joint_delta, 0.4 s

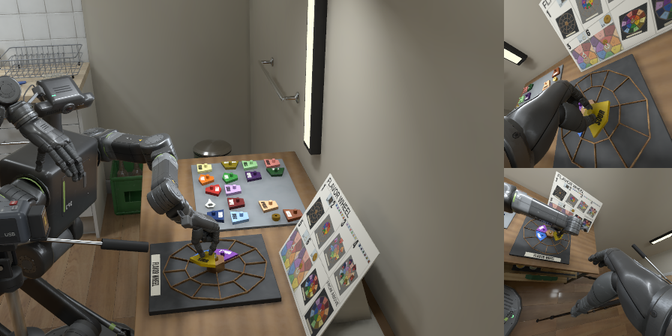R joints 165 64 -81 114 119 -115 59, 266 -276 393, -1 1 -100, 100 0 -1, 96, tips 15 -12 123, 21 106 124, 4 106 125, -13 107 122, -28 104 102. L joints 111 -19 -96 48 70 -102 107, 577 -111 101, -1 0 -100, -72 -70 0, 1, tips 15 -35 124, 16 -58 125, 7 -45 63, -10 -42 56, -22 -42 51. Torso joints 185. Base. Camera 1082 -1360 997, -26 87 -43, 96 28 -1

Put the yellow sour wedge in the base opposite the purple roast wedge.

Rt500500500 L479487491490486512515499t501489496i501511497m500499500r500500500l500500500 B500500500
